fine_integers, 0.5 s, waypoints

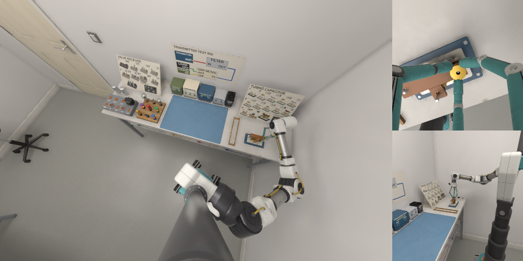R 629 -210 81, 0 0 -100, -53 -85 0, 18, tips 0 -15 199, 15 0 198, -14 9 199. Base. Camera 26 28 1104, 28 22 -93, 61 -79 0
62852,-20961,8105,-30143,8722,-26,1839,0,-1463,19890,1503,38,19820,-1427,948,19880,0,0,0

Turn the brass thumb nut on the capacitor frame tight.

62780,-21163,8979,-30171,8851,-38,2671,0,-1972,19848,1909,526,19847,-1894,1154,19899,-7,-7,-2
